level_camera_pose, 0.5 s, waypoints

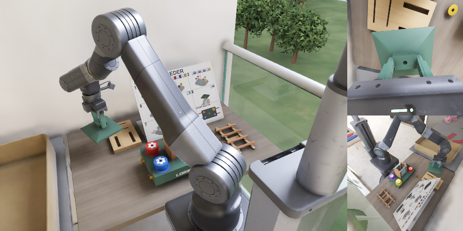R -349 587 821, -1 100 1, 71 1 -71, 50. Base. Camera 738, -3 57 82, 100 6 0
R413647455499600501571501429050 B500500500

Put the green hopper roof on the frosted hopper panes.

R449617442500600500597500477040
